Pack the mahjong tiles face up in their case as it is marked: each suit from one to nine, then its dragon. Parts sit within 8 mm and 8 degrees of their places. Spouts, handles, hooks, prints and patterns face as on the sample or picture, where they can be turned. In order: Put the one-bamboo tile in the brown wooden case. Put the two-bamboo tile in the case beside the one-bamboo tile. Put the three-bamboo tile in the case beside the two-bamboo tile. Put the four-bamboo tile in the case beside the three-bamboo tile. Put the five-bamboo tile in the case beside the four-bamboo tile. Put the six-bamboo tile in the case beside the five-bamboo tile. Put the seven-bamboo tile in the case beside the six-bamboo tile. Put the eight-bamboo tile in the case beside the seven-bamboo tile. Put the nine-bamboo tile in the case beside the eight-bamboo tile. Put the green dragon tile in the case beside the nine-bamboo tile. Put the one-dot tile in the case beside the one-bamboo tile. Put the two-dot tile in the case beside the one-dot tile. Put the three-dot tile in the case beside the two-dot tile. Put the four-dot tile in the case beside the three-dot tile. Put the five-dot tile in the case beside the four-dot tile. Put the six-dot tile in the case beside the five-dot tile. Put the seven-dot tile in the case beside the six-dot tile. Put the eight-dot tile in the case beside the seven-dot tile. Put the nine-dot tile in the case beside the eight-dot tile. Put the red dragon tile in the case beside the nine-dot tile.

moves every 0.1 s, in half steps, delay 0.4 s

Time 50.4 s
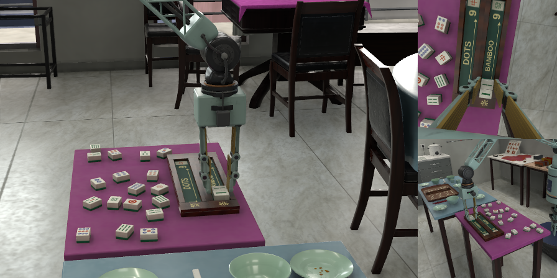C519 R506666651500600500599500514049e414509634

R500488500
R497480505500502500500
R491474511500510500500
R479474527500522500500
R465482547500538500500
R450492568499548502500
R440498581499552502500
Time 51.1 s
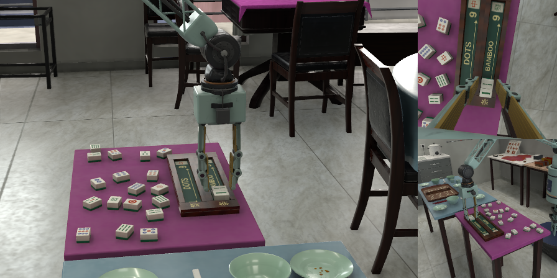C519 R506663651500600500599500514055e414507634

R433500588499554502500
R432500590502554501500
R434498591502554501500
R433498588501554503500
R435502589501554503500
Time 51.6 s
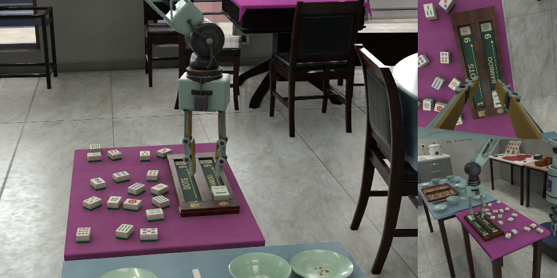C519 R495660665501600500598499478055e408499643

R435500589501552503500
R432500590501554503500
R435500589503554502500
R434502587503554502500
R438502584502554501500
